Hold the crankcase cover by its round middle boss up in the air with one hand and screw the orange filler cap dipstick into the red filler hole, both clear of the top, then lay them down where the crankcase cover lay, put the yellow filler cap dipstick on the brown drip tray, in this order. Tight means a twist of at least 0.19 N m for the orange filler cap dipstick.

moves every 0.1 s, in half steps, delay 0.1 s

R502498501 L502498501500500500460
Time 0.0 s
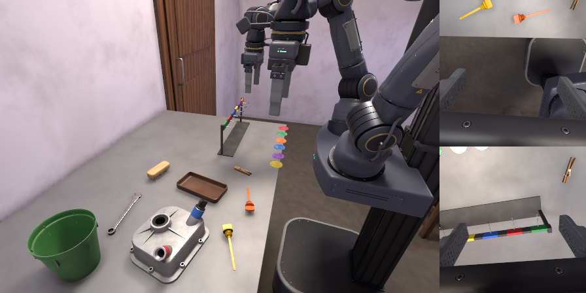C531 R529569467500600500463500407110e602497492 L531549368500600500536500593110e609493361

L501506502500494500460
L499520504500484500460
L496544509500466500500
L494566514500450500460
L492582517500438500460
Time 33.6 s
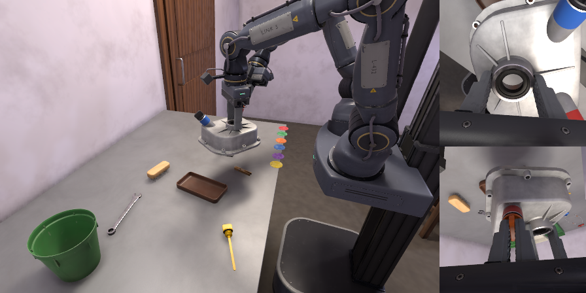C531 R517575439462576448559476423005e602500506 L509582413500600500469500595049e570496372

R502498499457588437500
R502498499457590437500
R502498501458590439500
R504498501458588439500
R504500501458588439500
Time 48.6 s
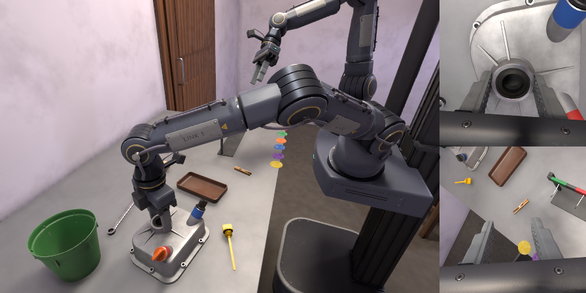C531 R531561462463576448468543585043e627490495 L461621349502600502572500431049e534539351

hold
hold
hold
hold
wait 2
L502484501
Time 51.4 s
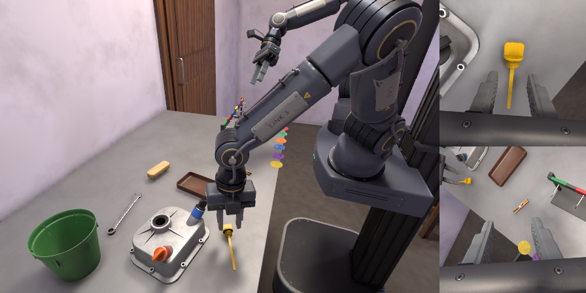C531 R531561462463577448468543585043e627490495 L504626350499600500599501513035e559511349

L501548504
L501546502
L502534501
L502518501
L502506501
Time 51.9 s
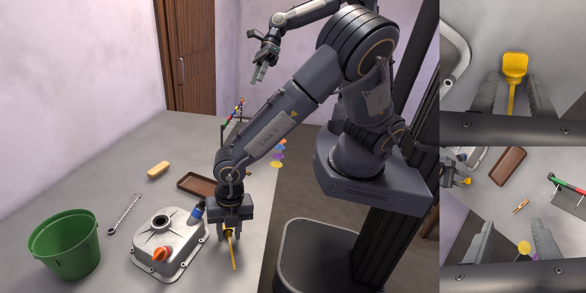C531 R531561462463577448468542585043e627490495 L504636350500600499599500513035e553517348

hold
L502498499500500500465
L502498501
hold
hold
hold
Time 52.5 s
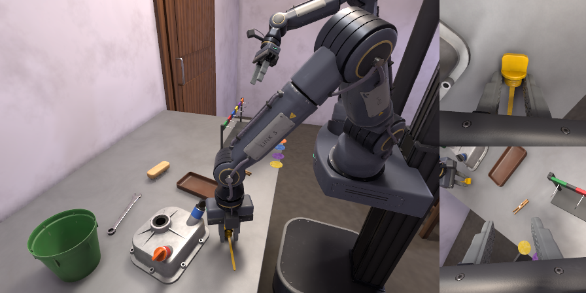C531 R531561462463577448468543585043e627490495 L504637350500600499599500513019e553517348

hold
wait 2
L502484501
L501466502
L500444506500498500500
L496426514500494500500
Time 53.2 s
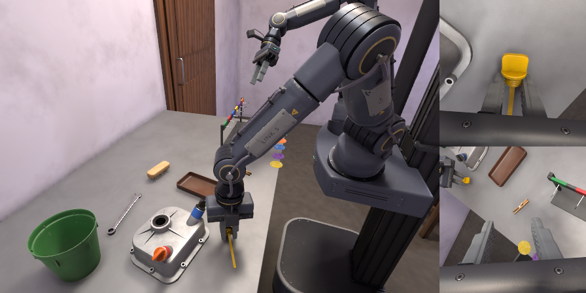C531 R531561462463577448468543585043e627490495 L504632350500600499599500513018e556513349

L486418531500486500500
L476418548500478500500
L470418561500472500500
L467420566500468500500
L465436573502464499500
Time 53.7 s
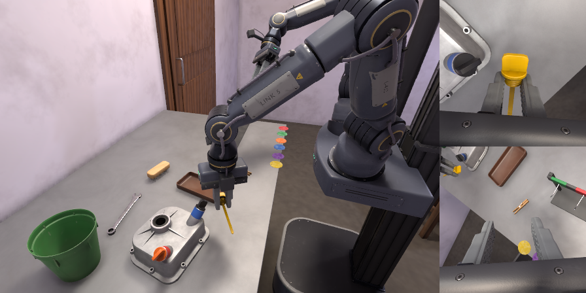C531 R531562462463577448468543585043e627490495 L498610361500600499595500531018e562506357

L461454580502460499500
L457478589500458500500
L456500592501456502500
L456526587501458502500
L459546581501460502500
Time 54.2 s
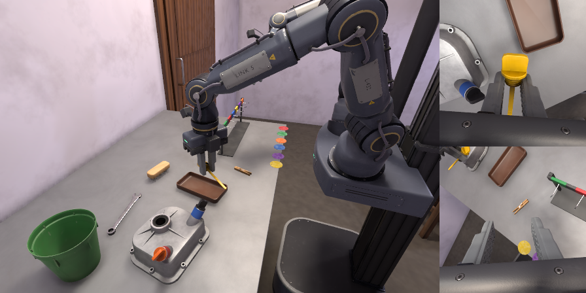C531 R531562462462577448468542585043e627490495 L487604384500600500576500565018e551509366

L461560576500462500500
L467566572500466500500e439548540
L475558557501474502500
L482544540501480502500
L490522522501488502500
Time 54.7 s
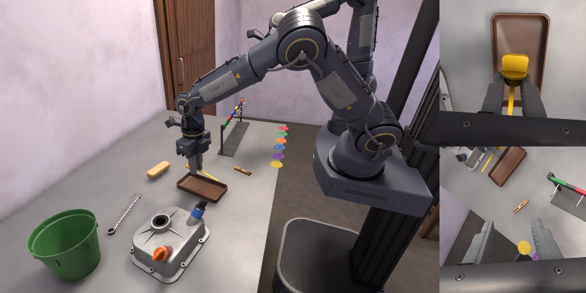C531 R531562462463577448468543585043e627490495 L477620403500600500553499585018e537520376

hold
hold
hold
L502510501
L502526501498502501500
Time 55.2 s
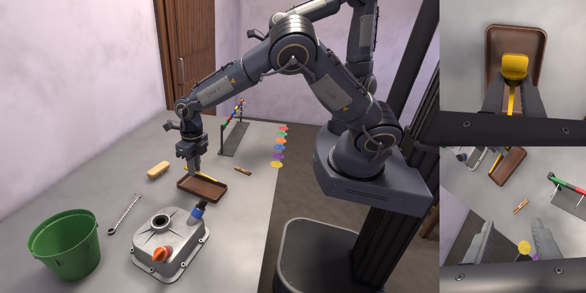C531 R531561462463576448468543585043e627490495 L476622404500600501550500587018e536521377

L502544501
L502554501498502499500
L502548499
L502534499
L502518501
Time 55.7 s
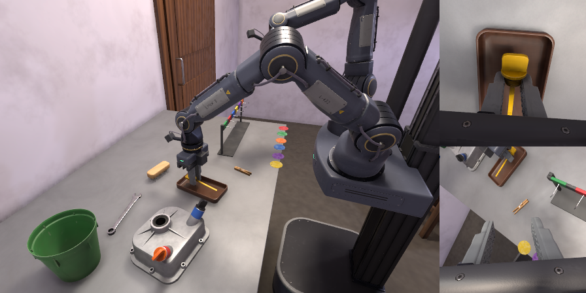C531 R531562462463577448468543585043e627490495 L476634405501600499551500586018e532527379

L504506501
L502500501
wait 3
L502498499500500500514
hold
hold
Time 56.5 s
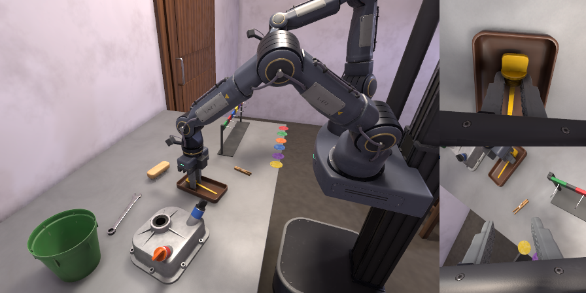C531 R531561462463576448468543585043e627490495 L477636405501600499551500586018e531527379

hold
hold
hold
L502492501
L504478501
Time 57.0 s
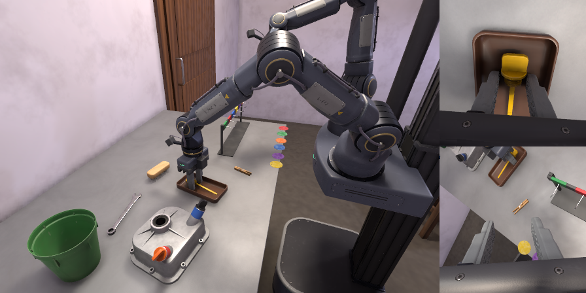C531 R531562462463577448468543585043e627490495 L477635405501600499551500586032e531527379

L508456500
L515432500
L525416499
L539408497
L546410495
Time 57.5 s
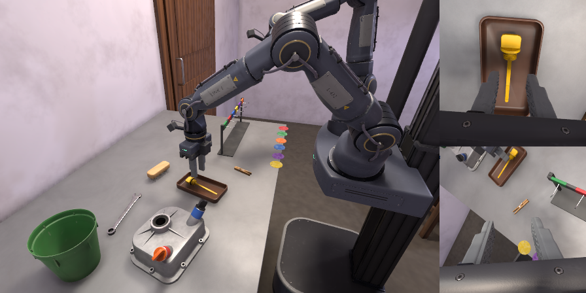C531 R531562462463576448468543585043e627490495 L482617404500600499551501586032e541515377

L544422496
L534442496
L520468498
L508488500
L504496501
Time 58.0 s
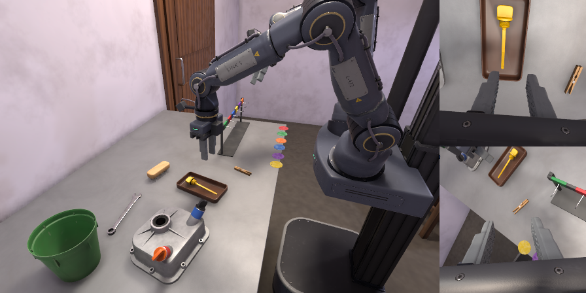C531 R531561462463576448468543585043e627490495 L489605403500600499551501586032e550508374

hold
hold
L502498499
hold
hold
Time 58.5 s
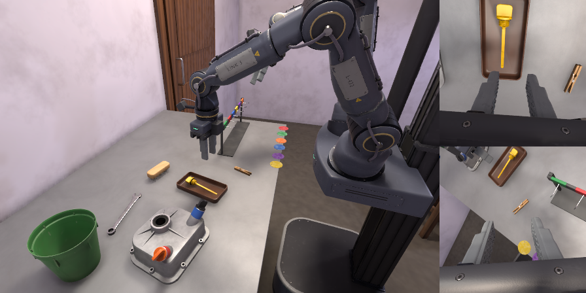C531 R531561462463577448468543585043e627490495 L489604403501600499551500586032e550507374

hold
hold
hold
hold
hold
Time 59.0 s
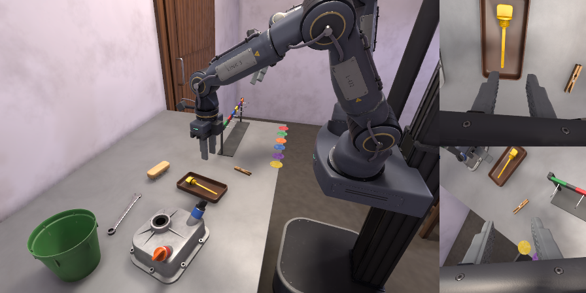C531 R531561462463576448468543585043e627490495 L489604403501600499551500586032e550507374

done
